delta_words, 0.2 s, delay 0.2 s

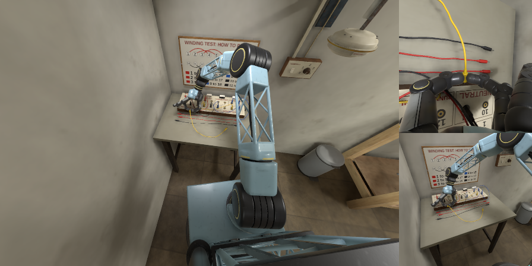R -77 743 756, -37 85 -36, -93 -35 14, 3, tips 0 -15 158, 30 123 158, 0 11 161, -30 102 174. Base. Camera 787, 0 81 59, 100 0 0

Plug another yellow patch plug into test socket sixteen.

R right 5 up 8 away 14 tipaway 12 cw 5 tipleft 1 close 3t500514491i500503497m500477484r500506496 B500500500
